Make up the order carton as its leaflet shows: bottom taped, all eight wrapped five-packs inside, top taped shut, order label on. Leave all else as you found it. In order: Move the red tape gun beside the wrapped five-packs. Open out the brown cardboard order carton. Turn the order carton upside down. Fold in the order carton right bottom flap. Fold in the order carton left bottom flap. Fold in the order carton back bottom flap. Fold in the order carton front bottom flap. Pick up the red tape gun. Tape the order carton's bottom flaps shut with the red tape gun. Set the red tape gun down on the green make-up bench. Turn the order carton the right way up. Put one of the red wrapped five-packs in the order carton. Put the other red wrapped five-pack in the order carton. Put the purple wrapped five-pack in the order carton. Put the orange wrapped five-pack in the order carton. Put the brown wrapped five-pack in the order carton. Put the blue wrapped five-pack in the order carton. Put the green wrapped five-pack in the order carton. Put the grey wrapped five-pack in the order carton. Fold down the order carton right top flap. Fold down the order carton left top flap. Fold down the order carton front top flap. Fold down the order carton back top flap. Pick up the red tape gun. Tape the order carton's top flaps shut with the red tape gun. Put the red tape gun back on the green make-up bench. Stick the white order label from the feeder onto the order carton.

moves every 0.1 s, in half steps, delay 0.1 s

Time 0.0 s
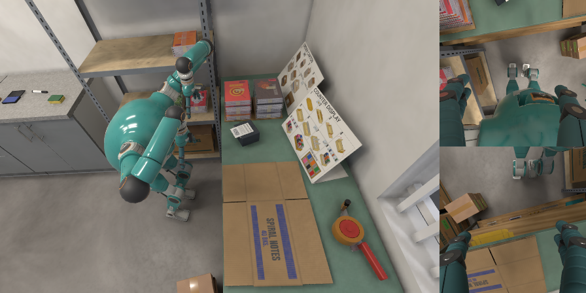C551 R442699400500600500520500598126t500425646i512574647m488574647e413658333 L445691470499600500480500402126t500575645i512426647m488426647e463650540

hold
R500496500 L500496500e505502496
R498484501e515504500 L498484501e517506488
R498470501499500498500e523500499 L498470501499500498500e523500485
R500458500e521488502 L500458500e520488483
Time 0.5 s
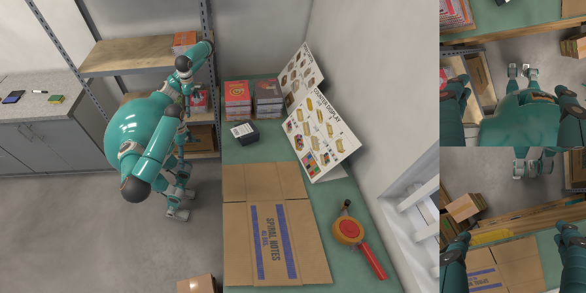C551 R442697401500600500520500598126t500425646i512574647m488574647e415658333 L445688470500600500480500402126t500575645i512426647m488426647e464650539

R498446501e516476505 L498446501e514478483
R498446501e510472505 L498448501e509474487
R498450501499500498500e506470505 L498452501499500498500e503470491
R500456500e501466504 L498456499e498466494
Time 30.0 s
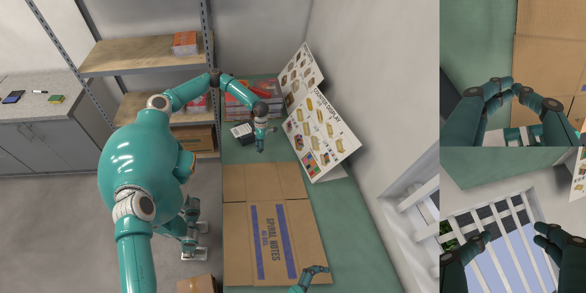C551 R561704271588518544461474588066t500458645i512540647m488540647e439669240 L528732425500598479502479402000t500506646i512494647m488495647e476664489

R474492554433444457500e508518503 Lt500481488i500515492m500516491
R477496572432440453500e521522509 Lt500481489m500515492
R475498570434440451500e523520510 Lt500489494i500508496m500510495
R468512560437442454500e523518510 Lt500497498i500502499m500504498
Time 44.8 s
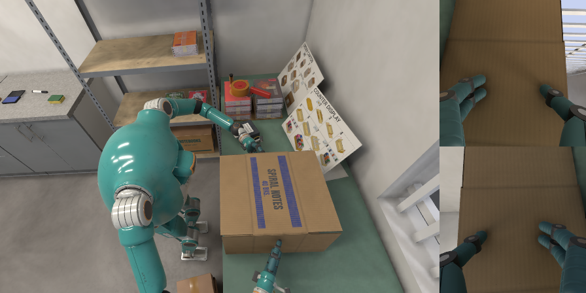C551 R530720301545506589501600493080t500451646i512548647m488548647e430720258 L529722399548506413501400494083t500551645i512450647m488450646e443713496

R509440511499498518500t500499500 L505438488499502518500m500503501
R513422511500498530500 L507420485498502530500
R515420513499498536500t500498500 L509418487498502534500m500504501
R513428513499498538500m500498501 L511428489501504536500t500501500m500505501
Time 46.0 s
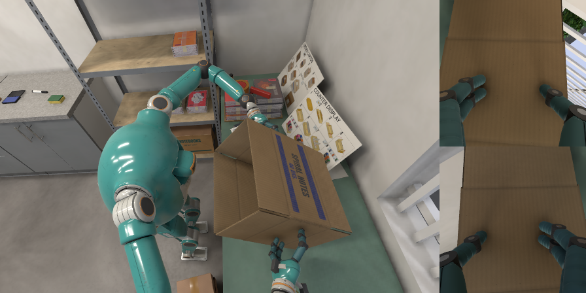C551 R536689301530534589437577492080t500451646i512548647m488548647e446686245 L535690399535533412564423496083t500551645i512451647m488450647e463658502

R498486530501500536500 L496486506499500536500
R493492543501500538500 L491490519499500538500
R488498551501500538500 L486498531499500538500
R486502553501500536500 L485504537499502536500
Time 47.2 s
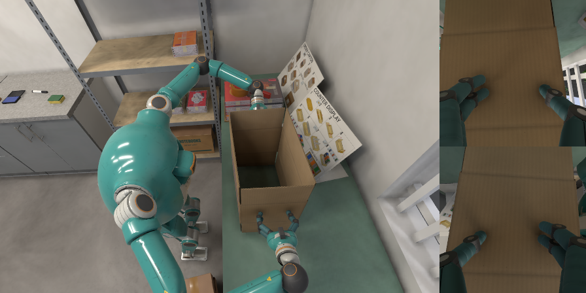C551 R528698324496546589401507491081t500450646i512548647m488547647e459682252 L526700423500546411600494497081t500550645i512451647m488455647e460654503

R499518512500500504500 L499516492500500504500m500496500
R499518512500500504500t500501500 L499516488500500504500
R499516512t500502500 L499516488
R499512512m500499500 L499514488500500502500m500499500
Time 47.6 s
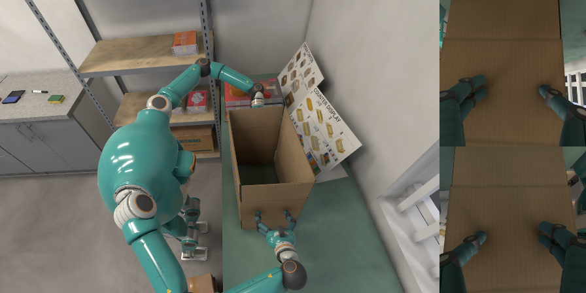C551 R527703325493546588400501492082t500450645i512548647m488549646e460684253 L526704424498546411600500497083t500550645i512451647m488450646e462657502

R499508512
Lm500501500
Lt500501501
Lm500502501
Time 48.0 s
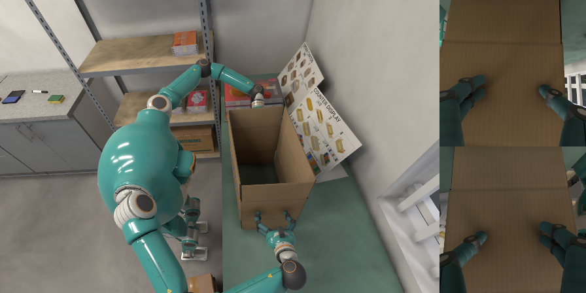C551 R528704326493546588400501492081t500451645i512548647m488549646e460684253 L526706424497546411600500497083t500550645i512451647m488449646e462657502

R499502508t500505500i500496500m500494501 L499500490t500505500i500496500m500498501
R498494496t500512500i500488500m500487501 L498492502t500517500i500487500m500488501
R499480482 L497478516502502500500t500528498i500480500m500479501
R500458466t500509500i500488500m500488500 L495450536505504492500t500527496i500478498m500471496
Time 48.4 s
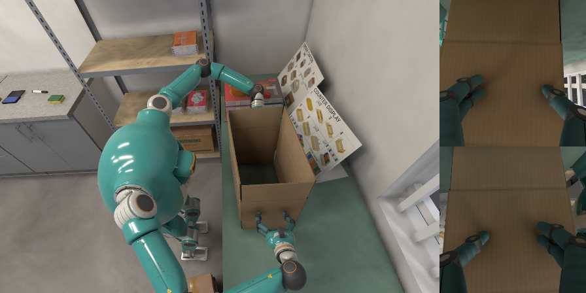C551 R527703325493546588400500492068t500457645i512542647m488542647e460684253 L526705424497546411600501497099t500559646i512443647m488443647e462657502

R497446462498500500500i500495500m500495500 L491426547511510483500t500522492i500473491m500473491
R496446476496502500500t500504500i500496500m500496500 L484408535518516473500t500517490i500477489m500480489
R497450492496502500500t500506499i500496499m500496499 L479400520524520464500
R496450500496502500500t500516497i500488498m500487498 L477396510525524462500
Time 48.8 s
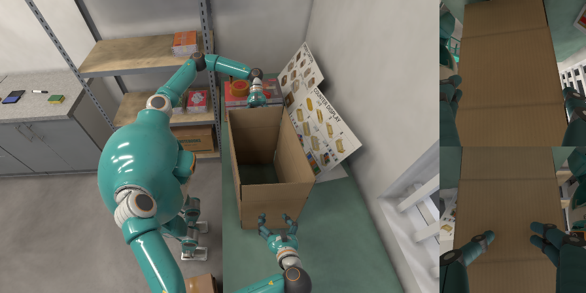C551 R527692319494548588400500493054t500464645i512534647m488534647e459678251 L523688432497555417598486488126t500587638i512415639m488413639e456649505

R496450504496502500500t500503500i500497500m500497500 L476398504525526462500t500504498e480446495
R496452504496502500500t500497501i500502501m500502501 L475404492525528462500t500501499
R496456506496502500500m500506501 L474412480527530462500
R496464506496502500500 L474424468528534464500t500499500
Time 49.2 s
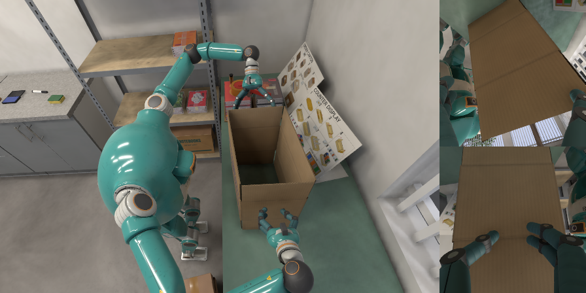C551 R526680320495551586400500494047t500467645i512531647m488531647e460671250 L518664431501572431583461460126t500592635i512410636m488409636e452636503

R496466506496502500500 L475430458528536466500
R496468506496502500500 L478438451530536468500
R496468506496502500500 L482448447530536468500
R496472504 L490466447528540472500
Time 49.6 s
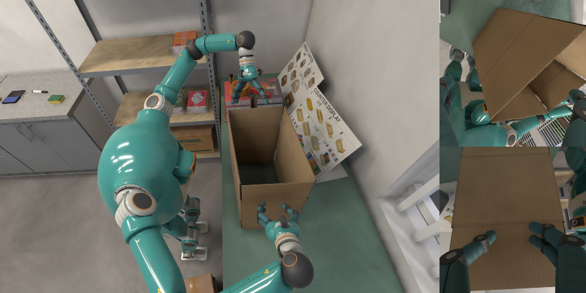C551 R525674321496553584400500496050t500466645i512532647m488533647e460668250 L514652423503584446561456434126t500591635i512410636m488409636e456630498

R496476504498500500500 L498482448528542476500
R498478504496500500500 L508496449530542478500e544468439
R498478504 L510504449531542480500
R496476504498502500500 L511516451527538482500
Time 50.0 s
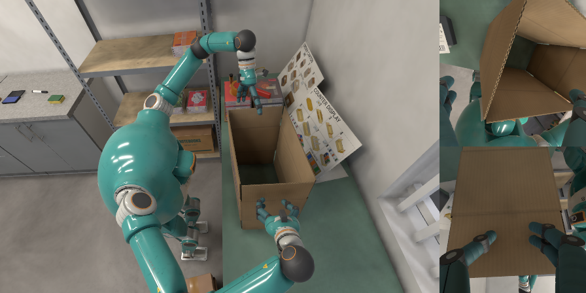C551 R525669322496556583400499496050t500466645i512532647m488533647e461665251 L514649412505593465528465411126t500591635i512410636m488409636e464622487

R496474506498502500500 L509528459521532484500
R498476506498502498500 L504536478513518491500
R498482506498502500500 L502538494
L502524502
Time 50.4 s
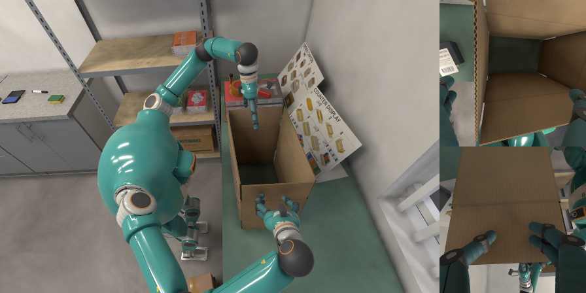C551 R524664323498557582400500498050t500466645i512532647m488533647e462662251 L515655406508597477508476403126t500591635i512410636m488409636e471621477

hold
R500500498
hold
hold
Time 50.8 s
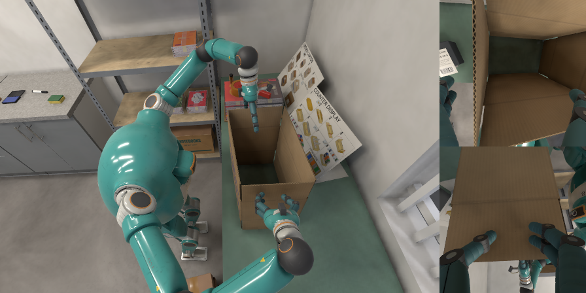C551 R524663323498557582400499498050t500466645i512532647m488533647e462661251 L516657406508597476508476403126t500591635i512410636m488409636e471622478

L500500500
R504498504498498500500 L500500496
R511496509498496500500 L503496488498498498500
R522492523496492498500 L506492475496492498500
R535486536494488498500 L509490459494488500500
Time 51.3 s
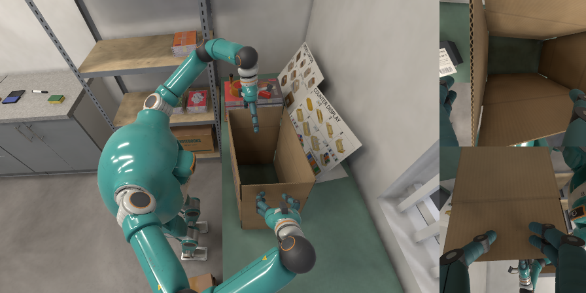C551 R525663324496558582400499496050t500466645i512532647m488533647e464661253 L516657405508597476509475404126t500591635i512410636m488409636e472622478

R533488546492488497500 L510492447490488499500
R518494551489494491500 L508496441488492497500
R506500554487498485500 L504502440490496497500m500503502e512492471
R502508556487500483500 L497512436494500494500
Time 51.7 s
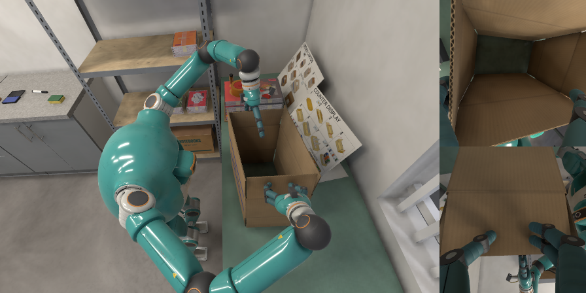C551 R531661333493563577401502489050t500466645i512532647m488533647e474659262 L518655394511595471516469406126t500591635i512408635m488405633e475621472

R506518556485502485500 L493524436i500503501m500507504
R512526553481504485500 L492536442500498496500i500504502m500508505
R519532547481504487500 L490546449506498498500m500509505
R523536540481504489500 L485552455512500499500i500505503m500510506
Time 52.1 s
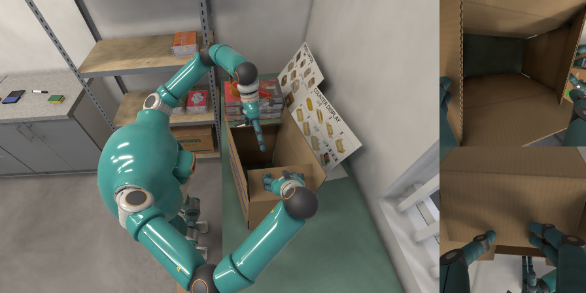C551 R532664343501572569401512488050t500466645i512533647m488533646e478657266 L517660382514594470516468407126t500591635i512407634m488405633e478620465

R523542534481504491500 L485558461518500499500m500511506
R518546529481504493500 L490564467522498498500i500506504m500512507
R514548521484506495500 L494568472522498500500m500512507
R511546515488506497500i500496501 L498572478524498502500i500506504m500513507
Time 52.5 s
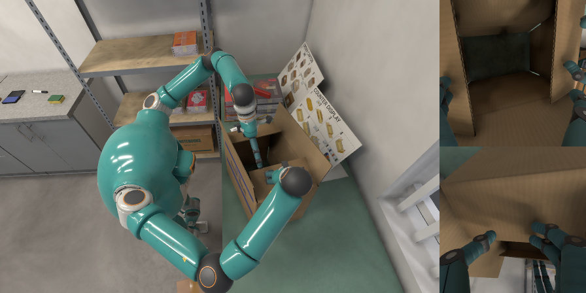C551 R536669350506581558402516488052t500466645i512536646m488533647e482655272 L515670375515598485515482403126t500591635i512408634m488406634e481619454

R509538509492504497500i500494501 L499564484520496503500i500506504
R504524504496502496500i500494501 L501544492512496499500m500513507
Ri500495501 L500524496506498500500
Ri500495501 Li500500499
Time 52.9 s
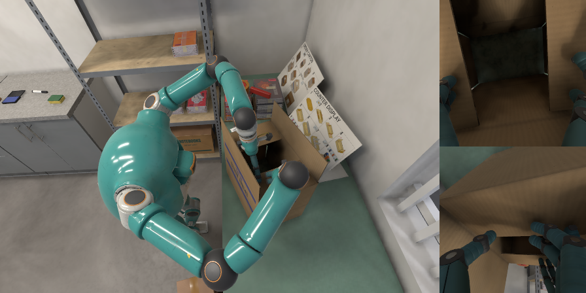C551 R537676352508585552402516489051t500466645i512535646m488533647e484655274 L515682372514599501516499401126t500591635i512412638m488409635e485621443

L500508500i500497498m500510506
Ri500497500
Lt500499501i500497498
Ri500498500
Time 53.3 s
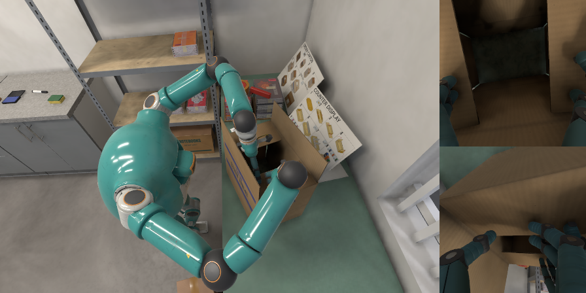C551 R537676352509585551402516489050t500466645i512532647m488533647e483656273 L514683372514599502517500401126t500592634i512411637m488411637e485622442

Ri500499500 Lm500507504
R504502500500500498500
R508490499500496496500 Lm500506503
R514470501501492490500i500500499 Lt500499501m500505503
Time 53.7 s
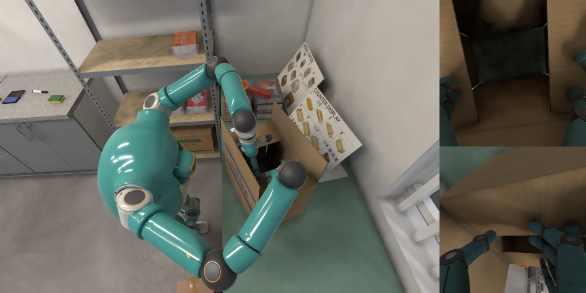C551 R538675352509585551402518488049t500466645i512531647m488533647e484655274 L514683372514599502517500401126t500592635i512410636m488412638e485622442

R524442502503488484500i500502500
R532422504504484478500 Lm500504502
R534412506504482476500i500502500
R537412507504482474500 Lm500503501
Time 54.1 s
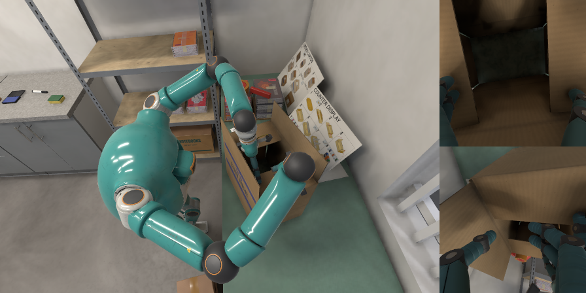C551 R543662353515582555407530480050t500466645i512532647m488533647e485651277 L514683372514599502517499401126t500591635i512410636m488412638e485622442

R539412507504482474500
R543420511504484476500 Lm500502501
R556438526504490478500
R567458543505496482500 Lm500502501
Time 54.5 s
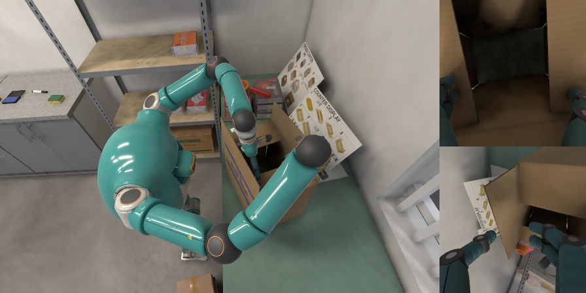C551 R552644355522577560417547469050t500466645i512533647m488533647e488642285 L514683372514599502517499401126t500591635i512410636m488412637e485622442

R574474553505498484500 Lm500501501
R574484557505500486500
R570494551503502488500
R565500545503502488500 Lm500501500
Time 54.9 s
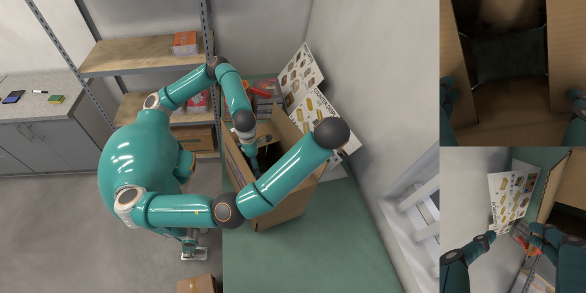C551 R568638367529572563424557470050t500466645i512533647m488533647e492636303 L514683372514599502517499401126t500591635i512410636m488411637e485622442

R540516531 Lt500500499
R509540511502502496500 Lm500501500
R488550495 Lm500499500
R465532486500502500500 Li500499500
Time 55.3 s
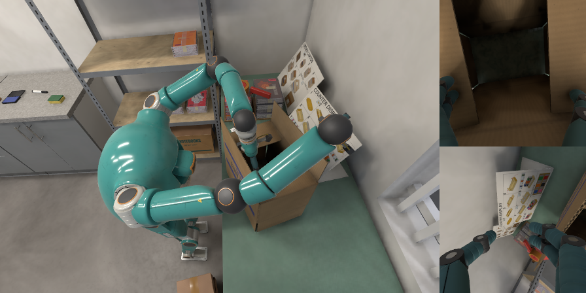C551 R574644372533570563426561471050t500466645i512533647m488533647e493636313 L514683372514599501517499401126t500592634i512410636m488411636e485622442

R449510488 Lt500496502i500502501m500502501
R443510486 Lt500491506i500507504m500508504
R445520486i500503500 Lt500485508i500512506m500512506
R449530486i500506501 Lt500485508i500511505
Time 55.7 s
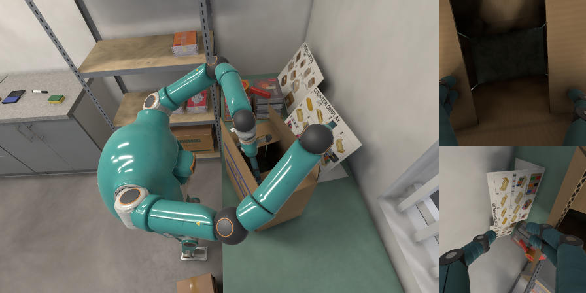C551 R563646369534570563427562471048t500466645i512527646m488533647e492643296 L514683372514599501516499401126t500589636i512413638m488412637e485622442

R451544485499498508500i500510501 L502508504502500500500i500507504
R457564483495500518500i500512502 Lt500496502i500500501m500504502
R469576480492500527500i500513501 Lt500502499i500495498m500500501
R493578484488500531500i500511501 Lt500505498i500494497m500498499
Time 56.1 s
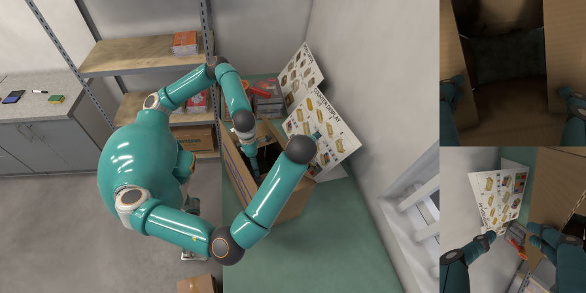C551 R553655365528574561422554470049t500466645i512530647m488533647e489648286 L514683372514599502517499401126t500580641i512420642m488417639e485622442

R512570493486500533500i500510500 Lt500507497i500494496m500497498
R522564502488500533500i500509500 Lt500506497i500495497m500496498
R524558504490500529500 Lt500505498i500496498m500496498
R516550505490498525500 Lt500503498i500497498
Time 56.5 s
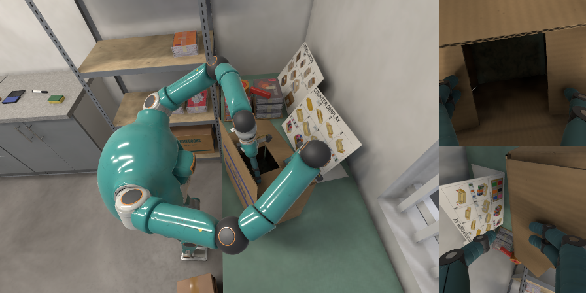C551 R554669364509584554411531466050t500466645i512533646m488533647e492650292 L514683372515599502517499401126t500587638i512414638m488414638e485622442

R510542503491500519500 Lm500498499
R508534501495500512500i500507502 Lt500502499i500498499m500498499
R506524500497500508500 Lt500502499
R506518500
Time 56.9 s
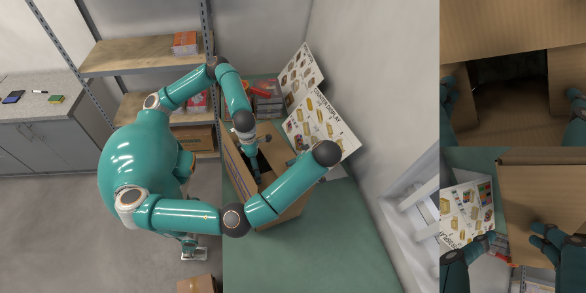C551 R555674365497587550408518464051t500466645i512534645m488533647e495650302 L514683372515599502517499401126t500589636i512411636m488412637e485622442

Ri500506503
hold
hold
L502488500500496502500t500501499m500499499
L502470500498490504500t500502498i500498499m500497498
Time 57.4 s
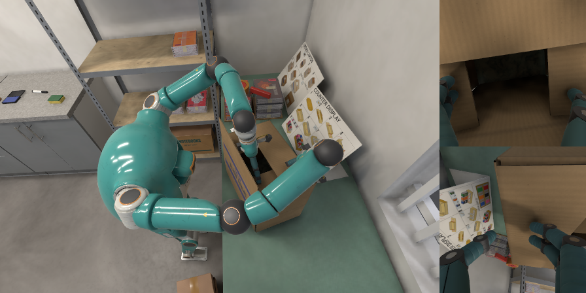C551 R555674365496587549408516464051t500466645i512533646m488533647e495649304 L514683372515599502517499401126t500590636i512410636m488411637e485622442

L502442502499482508500t500504496i500496497m500496497
Ri500507503 L502418502499476510500t500505496i500495497m500495497e481466483
Ri500508503 L502404500497474512500e476460478
L498404500497474512500
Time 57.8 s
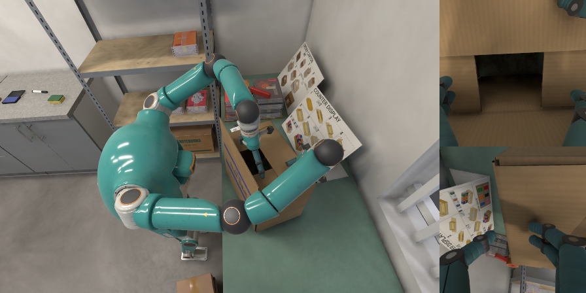C551 R555674365496587549408516464050t500466645i512532646m488533647e495649304 L514672372509600502529499404126t500593633i512407634m488407634e482617440

L486412501497474510500
Ri500509503 L468424502499478508500
L440450504500486506500
L418476506
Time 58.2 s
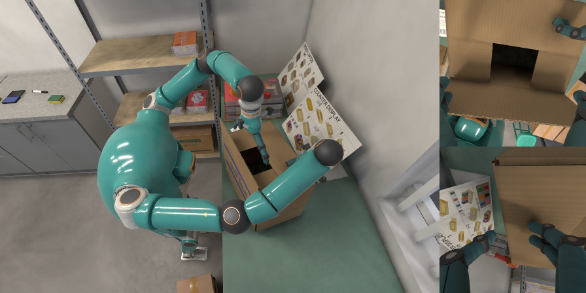C551 R555674364496587549408516464050t500466645i512532647m488533647e495649304 L510652372501600501546500411126t500595631i512405633m488405633e477610437

Ri500510502 L406490507
L406498507
Ri500511502 L414514506
L430532505e486488525
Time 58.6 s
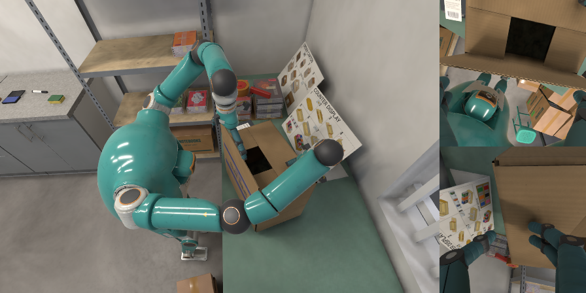C551 R555674364496587549408516464050t500466645i512532647m488533647e495649304 L491649373501600501548500412126t500595631i512405633m488405633e472604443

L471552508
Ri500512502 L517562511
Ri500512501 L558544520500500500500
L582518528502500496500
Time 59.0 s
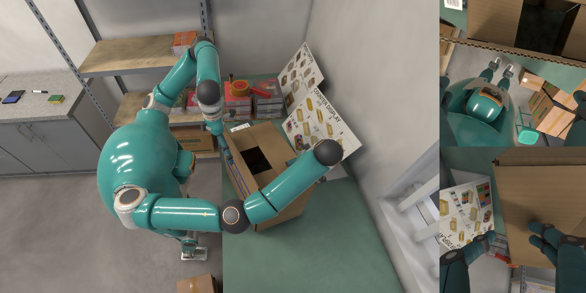C551 R555674364496587549408516464050t500466645i512532647m488533647e495649304 L485660376500600501548501412126t500595631i512405633m488405633e474607449

L586520532503500492500
Ri500512502 L582536530503500490500
L572548525503498490500
Ri500517503 L562556522505496492500e514520505
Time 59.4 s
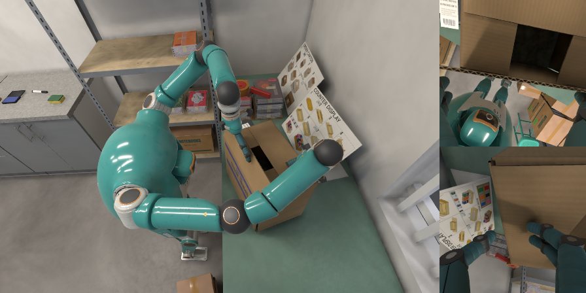C551 R556674365497587549408517464048t500466645i512528646m488533647e495649304 L501665382507600502547498412126t500597630i512405633m488405633e477612452

Ri500518503 L549560517t500498502e514520501
Ri500519503 L539562511
Ri500520503 L527556508t500497503
Ri500521502 L518552505t500497503
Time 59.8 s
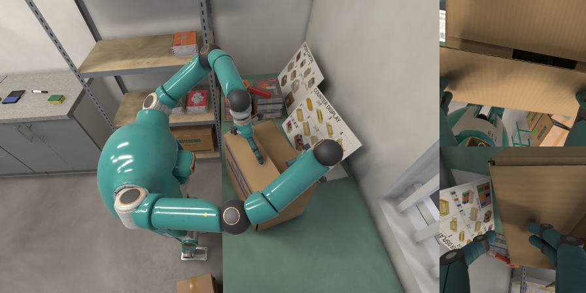C551 R556674365497587549408517464048t500466645i512529646m488533647e495649304 L510675385510599503547497412126t500597630i512404633m488405633e479616453

L510538503t500497502
Ri500522502 L506526502
Ri500523502 L506516502500500498500i500502501
L504512502m500502501
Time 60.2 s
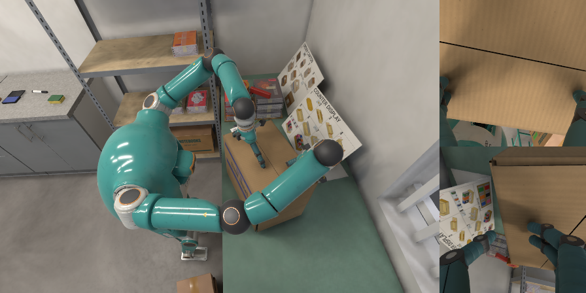C551 R556674365497587549408517464049t500466645i512530646m488533647e495649304 L511682386509599505549500413126t500595632i512404633m488403632e481619452

Ri500523502
Ri500524502 Lm500503502
R502516500t500496500i500528501m500504500 L504508502t500503497i500495498m500498499
R506504502i500530500 L500498500t500506494i500491495m500494496
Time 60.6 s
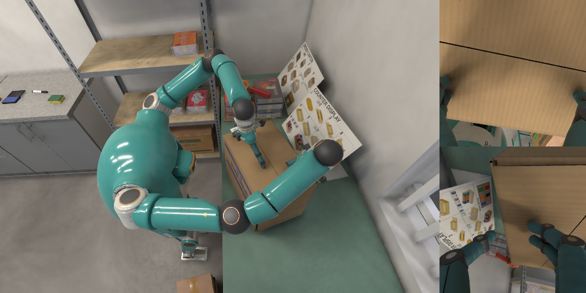C551 R556674365497587549408517465049t500466645i512531646m488533647e495649304 L511682386509599506549501413126t500595631i512405633m488404632e481619452

R510486503i500530500 L494480498t500507493i500491494m500493495
R514458505i500525499 L484450497t500506494i500497497m500495496
R514430503i500513499 L476426496t500504496
R493422492i500504499 L476418502t500504496i500501500m500498499
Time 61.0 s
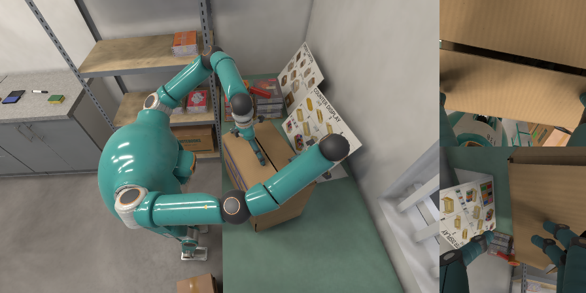C551 R558668365496587549408516464067t500462645i512556647m488536647e495645309 L509674385510599504549499413126t500601626i512397628m488399629e480616453

R471428480i500496500 L483422513m500499499
R451442463i500487501 L494432523t500503497e475472512
R435454455i500481500 L500440526t500502498
R428462451i500483500 L502446530
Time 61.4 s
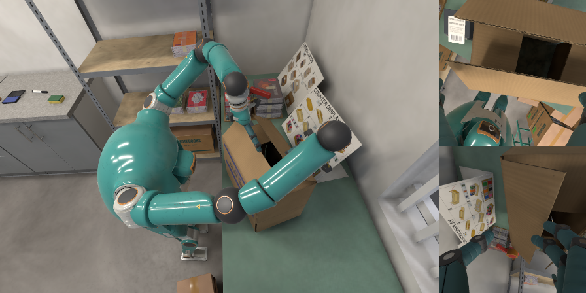C551 R550653360497587549408517464065t500462645i512552647m488536647e492637307 L506658389510599504549499413126t500600627i512399630m488398629e474609454

R431462455 L502450532t500502499
R448472468i500495500 L502462526
R466484478 L501476518
R483494489 L503490508
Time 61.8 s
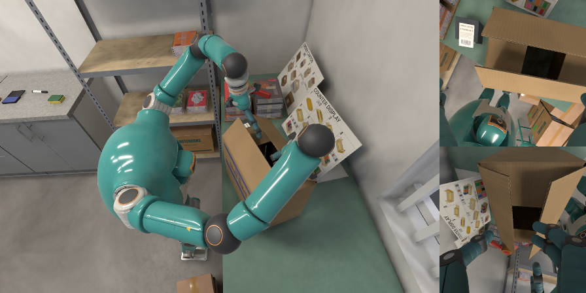C551 R537645351498587549408517465059t500462645i512538647m488537647e488637290 L507647395510599504549499413126t500602626i512399630m488399629e471607458

Ri500499500
hold
hold
hold
hold
